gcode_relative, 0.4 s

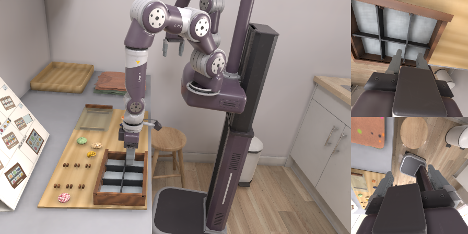R 236 -377 1076, 0 0 -100, -83 -56 0, 94. L 288 375 881, 1 0 -100, 17 -99 0, 42. Base. Camera 118 1144 1488, 3 -88 -47, -99 -10 12

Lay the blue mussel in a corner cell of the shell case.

T1 G91 G1 X0.2 Y-0.6 Z-0.3
T2 G91 G1 X28.6 Y-84.2 Z19.0 A0.2 B0.0 C-1.3 S42.1
